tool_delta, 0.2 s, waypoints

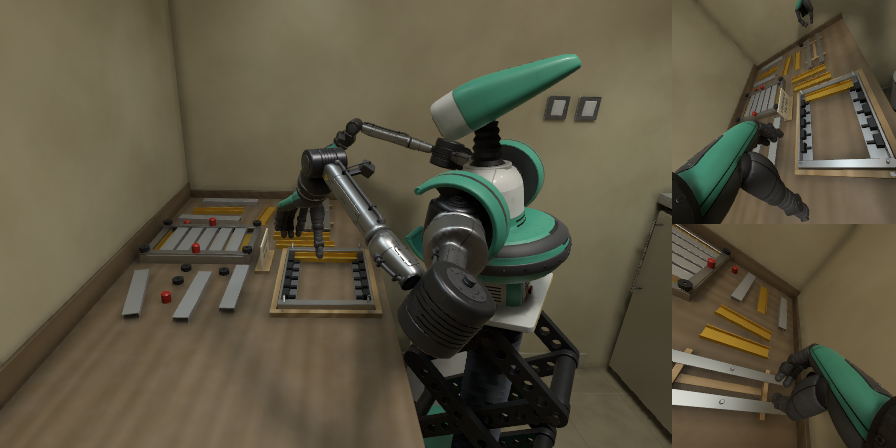R -35 445 1529, -1 100 0, -96 -1 30, 15, tips 15 32 124, 24 62 125, 6 61 125, -10 40 66, -21 39 60. L -51 379 824, 1 100 -1, 48 -1 -88, 96, tips 15 12 123, 21 -106 124, 4 -106 125, -13 -107 122, -28 -104 102. Base. Camera 573, 1 38 93, 100 -3 0

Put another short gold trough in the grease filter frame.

R500500500500500500499t500500500i500500500m500500500r500500500l500500500 L500500500 B500491517
